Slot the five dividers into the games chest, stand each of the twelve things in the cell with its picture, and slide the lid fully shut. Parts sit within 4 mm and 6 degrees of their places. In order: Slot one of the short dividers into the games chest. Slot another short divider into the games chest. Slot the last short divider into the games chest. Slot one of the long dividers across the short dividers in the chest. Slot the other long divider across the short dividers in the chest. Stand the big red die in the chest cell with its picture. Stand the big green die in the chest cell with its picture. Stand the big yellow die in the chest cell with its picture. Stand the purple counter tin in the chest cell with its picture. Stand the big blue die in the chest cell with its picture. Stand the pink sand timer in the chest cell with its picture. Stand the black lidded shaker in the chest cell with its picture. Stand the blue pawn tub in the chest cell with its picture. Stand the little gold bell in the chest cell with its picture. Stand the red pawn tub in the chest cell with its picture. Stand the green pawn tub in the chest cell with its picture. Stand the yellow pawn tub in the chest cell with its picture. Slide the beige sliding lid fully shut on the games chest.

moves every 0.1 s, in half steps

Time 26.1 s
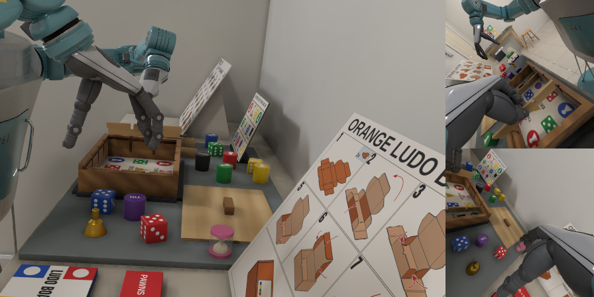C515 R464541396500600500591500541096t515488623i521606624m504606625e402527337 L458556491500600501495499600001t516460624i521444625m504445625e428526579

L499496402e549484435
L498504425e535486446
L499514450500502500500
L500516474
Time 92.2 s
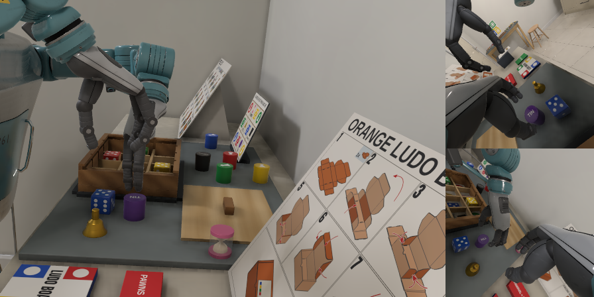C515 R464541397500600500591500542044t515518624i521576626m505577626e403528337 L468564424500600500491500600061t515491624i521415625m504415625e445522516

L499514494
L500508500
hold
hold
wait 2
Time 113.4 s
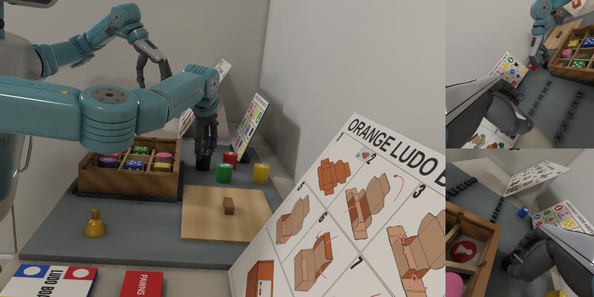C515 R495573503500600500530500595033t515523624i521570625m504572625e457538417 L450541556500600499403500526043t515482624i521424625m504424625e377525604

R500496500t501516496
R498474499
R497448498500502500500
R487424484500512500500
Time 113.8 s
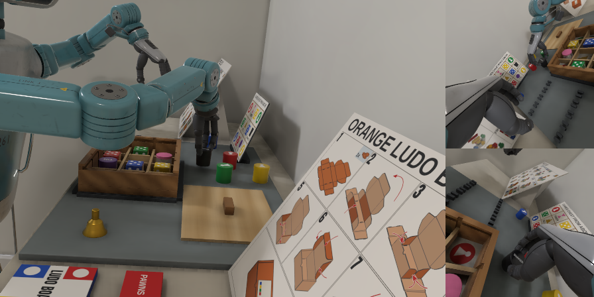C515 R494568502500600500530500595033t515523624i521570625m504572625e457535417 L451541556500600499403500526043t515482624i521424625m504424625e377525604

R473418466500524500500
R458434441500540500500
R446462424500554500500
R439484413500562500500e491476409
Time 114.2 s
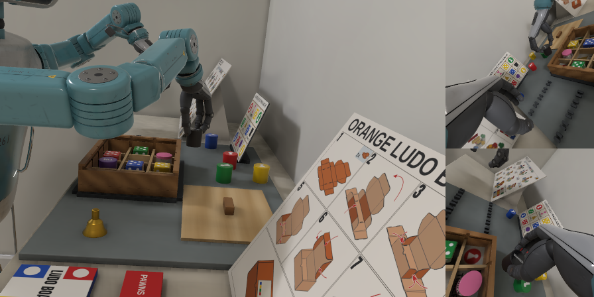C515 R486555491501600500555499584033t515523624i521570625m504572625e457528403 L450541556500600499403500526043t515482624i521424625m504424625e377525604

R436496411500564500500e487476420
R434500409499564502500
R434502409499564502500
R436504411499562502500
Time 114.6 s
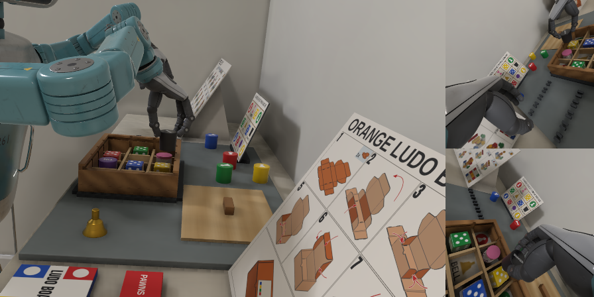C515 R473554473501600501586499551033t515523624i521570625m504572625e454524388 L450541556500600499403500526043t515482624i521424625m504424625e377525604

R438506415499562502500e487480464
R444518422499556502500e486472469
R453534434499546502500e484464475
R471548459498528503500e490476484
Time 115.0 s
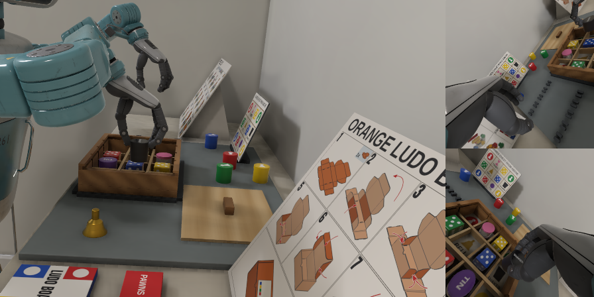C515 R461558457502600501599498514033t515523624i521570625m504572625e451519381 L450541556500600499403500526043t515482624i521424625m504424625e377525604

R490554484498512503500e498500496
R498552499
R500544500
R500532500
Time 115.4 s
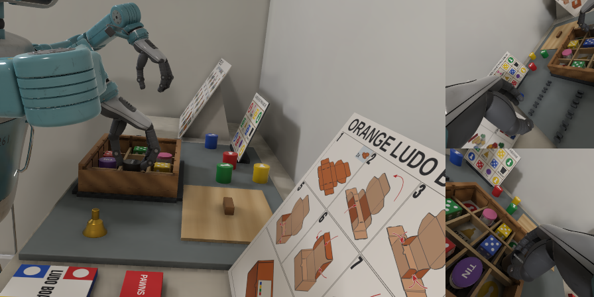C515 R460568454500600500600500509033t515523624i521570625m504572625e451521381 L450541556500600499403500526043t515482624i521424625m504424625e377525604

R500520500
R499510502
hold
R500500500
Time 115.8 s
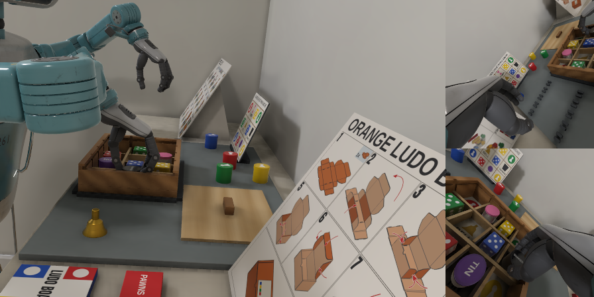C515 R460571454500600500600500509033t515523624i521570625m504572625e451523381 L450541556500600499403500526043t515482624i521424625m504424625e377525604

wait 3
Lt500491500i500490500m500505501
Lm500509497
Rt500516496 Lt500491500i500490500m500509497
Li500493500m501509497
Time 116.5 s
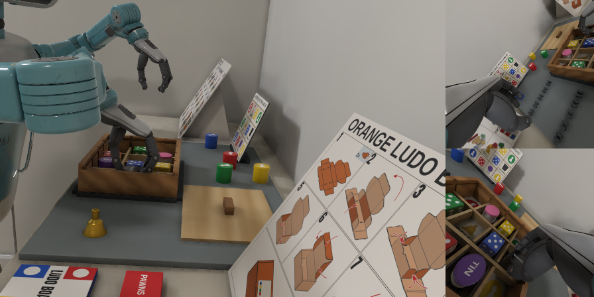C515 R460571454500600500600500509033t515523624i521570625m504572625e451523381 L450541556500600499403500526036t515474624i521414625m504432623e377525604

Lm501509496
Li500496500m500509496
Li500497500m500508496
Lm500508495
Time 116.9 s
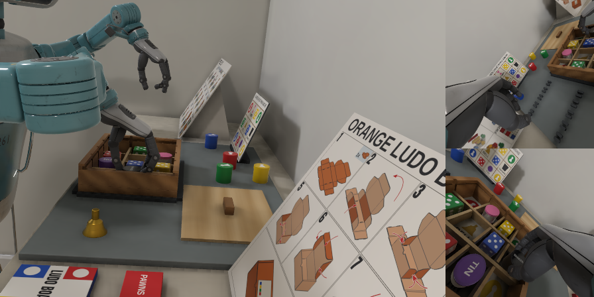C515 R460571454500600500600500509033t514523624i521570625m504572625e451523381 L450541556500600499403500526032t515472624i521409625m505442619e377525604

Lt500499500i500498500m500508495
Li500498500m500508495
Lm500507494
Li500498500m500507494
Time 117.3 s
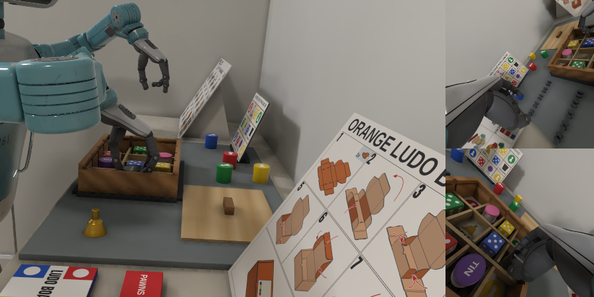C515 R460571454500600500600500509033t514523624i521570625m504572625e451523381 L450541556500600499403500526027t515471624i521407625m505452612e377525604

Lm500507494
Rt501508499i500494499m500497499 L512506502i500498500m500506494
R500502500t501500500i500499500m500499500 L533516503503500500500m499506494
Rt500499500i500501500m500501500 L557526505i500498500m500506493
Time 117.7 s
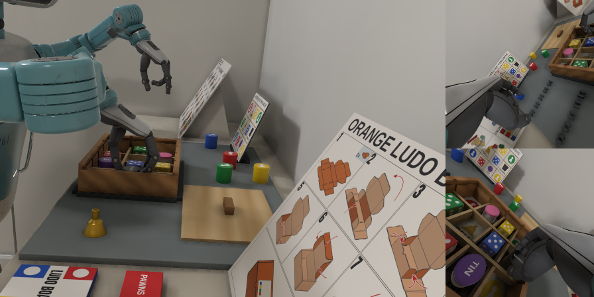C515 R460571454500600500600500509034t514522624i521571625m504572625e451523381 L453542556500600500403500526024t515471624i521405625m505460604e379524604

R502502501t500499500i500502500m500502500 L576536507500502500500m501505493
Rt500499500i500503500m500503500 L588542508500504500500i500498500m501505493e549494493
Rt500498500i500503500m500503500 L592544509i500498500m501505493
R498490499t500495500i500505500m500504500 L591542508501502498500m500504493
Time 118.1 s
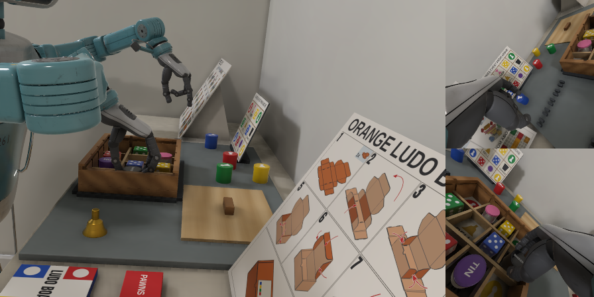C515 R460571455500600500600500509039t514521624i521574625m504575625e451523381 L471550558499600500404499528022t515471624i521402625m505466596e390523602

R498468496 L586542507501502498500m500504493
R501452476500496500500t501497500 L581542508m500504493
R508450442500490500500 L578542508500502497500m500503493
R512450415500486500500t501499500 L565540505m500503493
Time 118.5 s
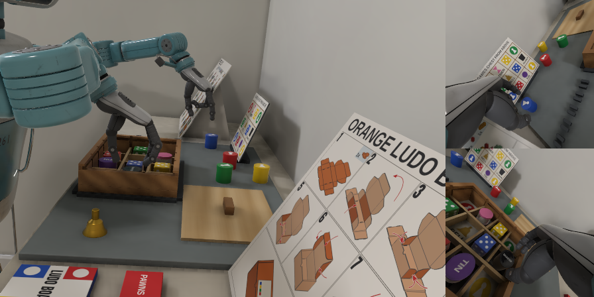C515 R460563449500600500599500512046t515517624i521577625m504578625e447520374 L488559559499600500404499529020t515471624i521401625m505471587e402525598

R516450403500484500500e417492386 L544536502501502498500
R514452399500482500500 L523528503m500500495
R505458394500482500500 L509520502
R501462393500482500500 L503514500m500499497
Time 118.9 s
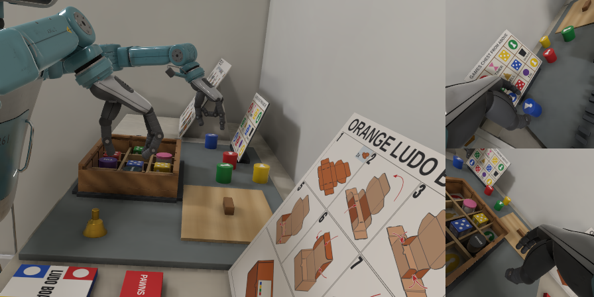C515 R463553428501600500597499524047t515516624i521578625m504578625e428520351 L494565560500600501405499530020t515471624i521401625m505472581e406527596

R505460394500482500500 Lm500499497
R508458397500482500500 Lm500499497
R510458398499482502500 Lm500499497
R508464412499484502500 Lm500499497
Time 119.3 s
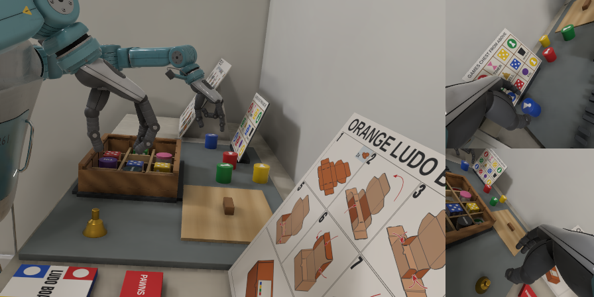C515 R464545406500600501593499537047t515516624i521578625m504578625e407524338 L494566560500600501405500530020t515471624i521401625m505470578e406527596

R507474434500488500500 Lm500499497
R504486460498492499500 Lm500499497
R502494481 Lm500499497
Lm500498497
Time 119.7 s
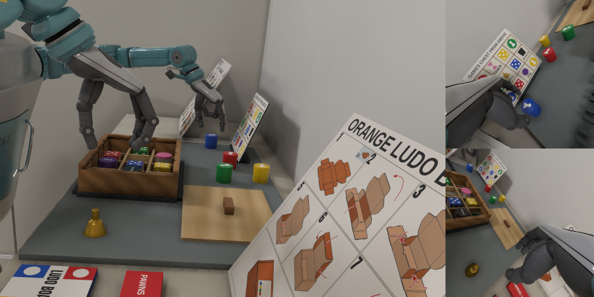C515 R465541397501600501591499542047t515516624i521578625m504578625e401525336 L494566560500600501405500530021t515471624i521401625m505469574e406527596

R500500500
Lm500498498
L500502500
L500512500m500499498
L501526498500498497500m500499498
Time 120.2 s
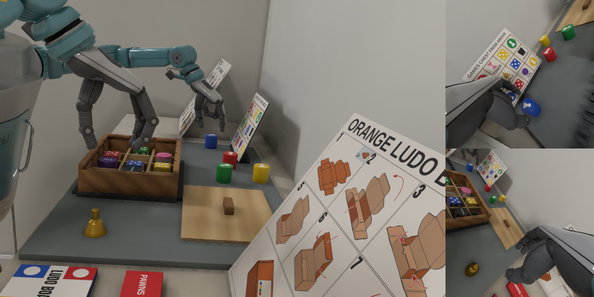C515 R465541396501600500591499542047t515516624i521578625m504578625e401525336 L494567560500600501405500530022t515471624i521401625m505466571e406527596

L501532498m500499498
L498530499m500498499
L494520501m500498499
L490514503m500498499
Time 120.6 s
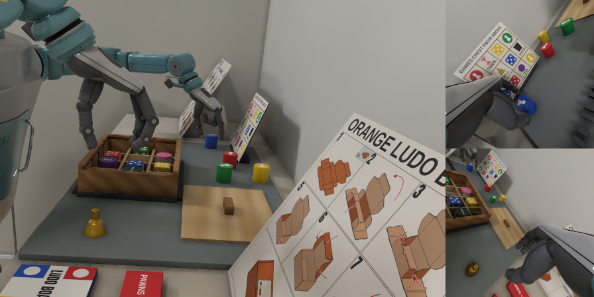C515 R465541397501600500591499542047t515516624i521578625m504578625e401525336 L494573560501600501404501529023t515471624i521401625m505464569e405529597

Lm500499498
Lm500499498
Lm500499498
Lm500498499
Lm500498499
Lt500493500i500505501m500498499
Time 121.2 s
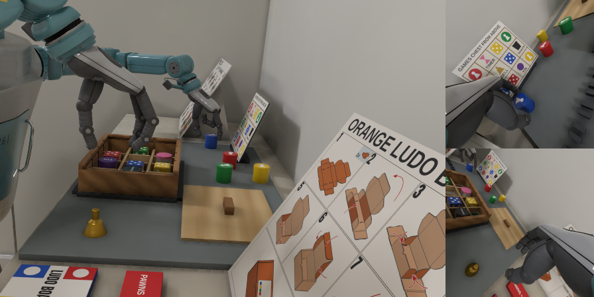C515 R465541397501600500591499542047t515516624i521578625m504578625e401525336 L493573560501600501404501529025t515471624i521401625m505462566e404530597

Lm500499499
Lt500493500m500499499
Lt501492499i500502500m500499499
Lt501492499
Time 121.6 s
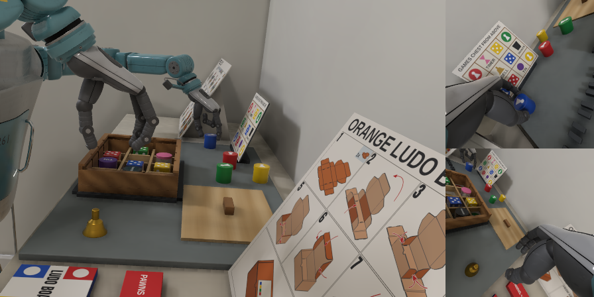C515 R465541397501600500591499542047t515516624i521578625m504578625e401525336 L493573560501600501404501529015t515463624i521406626m505460564e404530597

Li500501500
Li500502500
Lt500496499
hold
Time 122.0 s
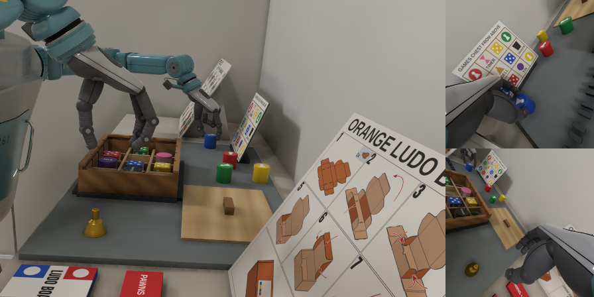C515 R465541397501600500591499542047t515516624i521578625m504578625e401525336 L493573560501600501404501529010t516458623i521407626m505460564e404530597

Lt499497499
Lt499499499
Lt499500499
hold
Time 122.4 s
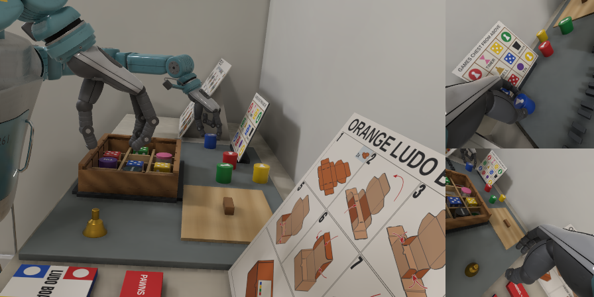C515 R465541397501600500591499542047t515516624i521578625m504578625e401525336 L493573560501600501404501529010t515458623i521407626m505460564e404530597

L499494502
L498470499500502500500e500484500
L497442495500508500500e501476498
L488422483500526500500e502474497
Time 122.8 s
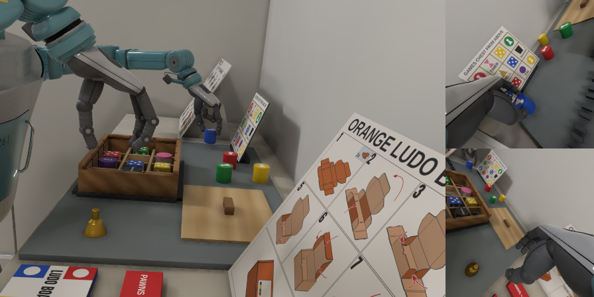C515 R465541397501600500591499542047t515516624i521578625m504578625e401525336 L493568560501600500405501531010t514459623i521407626m505460564e404527597

L478416470500546500500
L471430459499560502500
L469450455499566502500
L469466455500568500500
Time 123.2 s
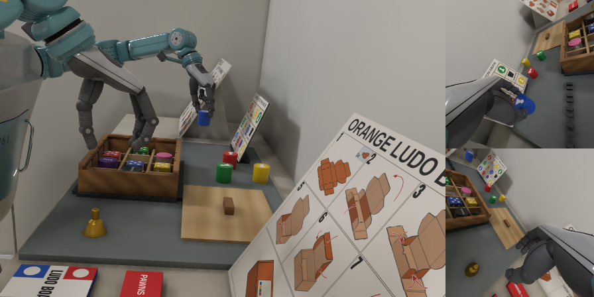C515 R465541397501600500591499542047t515516624i521578625m504578625e401525336 L487553552501600500424501565010t514459623i521407626m505460564e407524596

L468476457500566500500
L468484454500566500500
L468488454499568502500e532494479
L469492455499568502500
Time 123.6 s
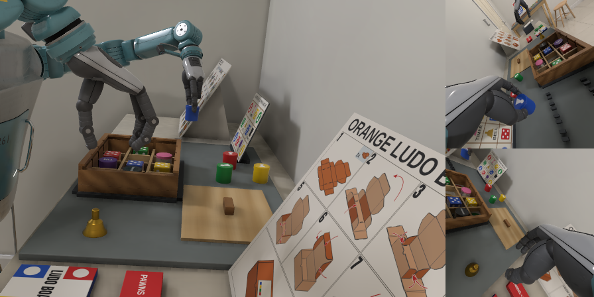C515 R465541397501600500591499542047t515516624i521578625m504578625e401525336 L481549543501600499463501593010t514459623i521407626m505460564e412523592

L469494455500568500500
L468498454500566500500
L468498454500566500500
L469500455502566501500e537496466
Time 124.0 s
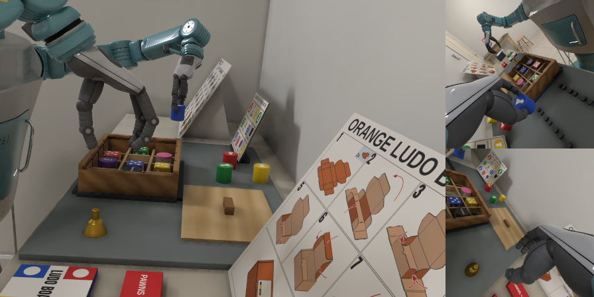C515 R465541397501600500591499542047t515516624i521578625m504578625e401525336 L474548533501600499511501599010t514459623i521407626m505460564e420524586

L469500455502568501500
L469500455500568500500
L468500454500566500500
L466500455500566500500
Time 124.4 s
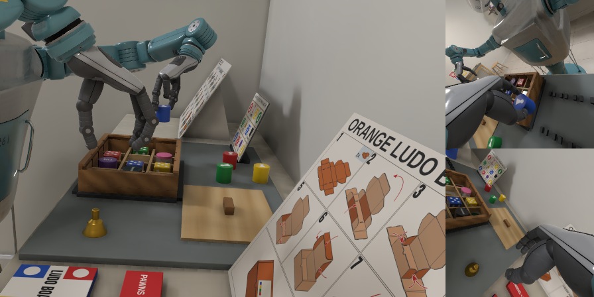C515 R465541397501600500591499542047t515516624i521578625m504578625e401525336 L467548524500600499557501582010t514459623i521407626m505460564e429523578

L468500454500566500500e536494452
L469502455500566500500e535490449
L468502454500566500500e529476451
L468504454502568501500e523462449
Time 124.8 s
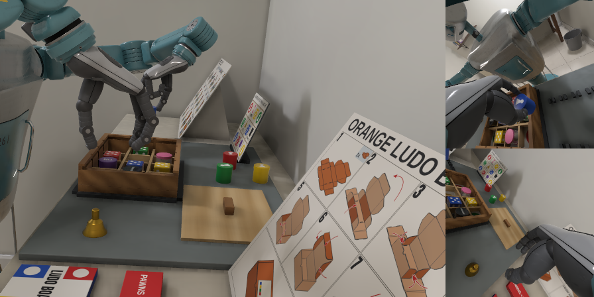C515 R465541397501600500591499542047t515516624i521578625m504578625e401525336 L460549514500600499589500546010t514459623i521407626m505460564e436521568

L468502454502566501500e521462448
L468504454500566500500e517458447
L469510455500566500500e511454447
L468510457500566500500e509454443
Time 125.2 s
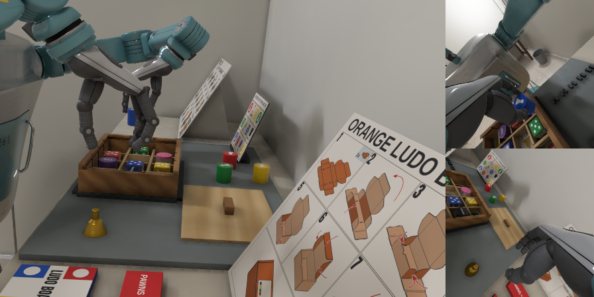C515 R465541397501600500591499542047t515516624i521578625m504578625e401525336 L454550505500600500600500499010t514459623i521407626m505460564e439512557

L466516455500566500500e508462442
L468526454498566499500e506462438
L471538456498564499500e508480442
L478546470500544500500e511506460
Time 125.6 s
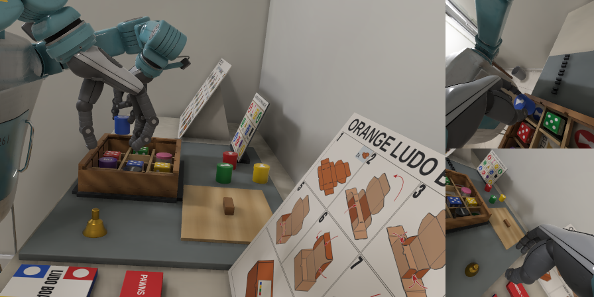C515 R465541396501600500591499542047t515516624i521578625m504578625e401525336 L447555495500600500589500454010t514459623i521407626m505460564e441505544

L488548486500522500500e511518480
L497536495
L498520499
L500508500500500500500
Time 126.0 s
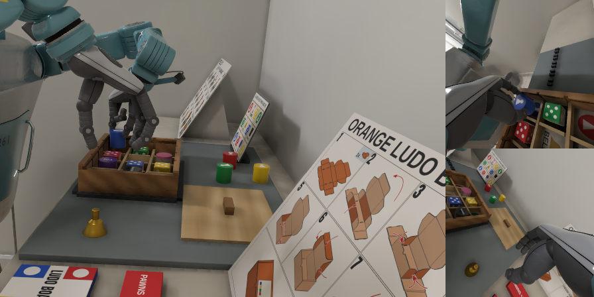C515 R465541397501600500591499542047t515516624i521578625m504578625e401526336 L445562493500600500583500445010t514459623i521407626m505460564e442508542

L502504501
hold
hold
hold
L503510502500494500500
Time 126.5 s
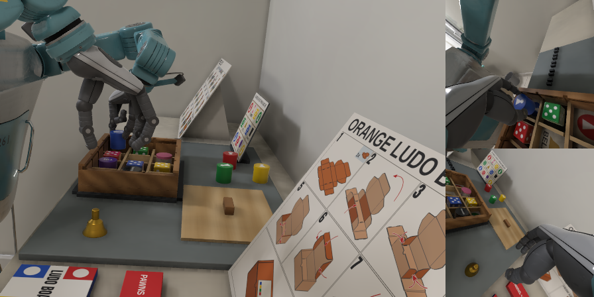C515 R465541397501600500591499542047t515516624i521578625m504578625e401526336 L446563493500600500583500445010t514459623i521407626m505460564e443509542

L505520504500488500500
L502526504
L500526503
L499522502
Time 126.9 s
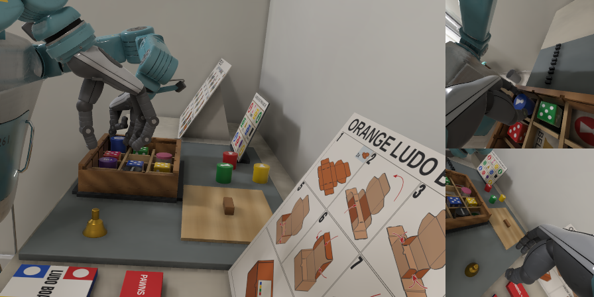C515 R465541397501600500591499542047t515516624i521578625m504578625e401526336 L446568494500600500586500449010t514459623i521407626m505460564e443512543

L500518500
L498512499
L498510499
L499506502
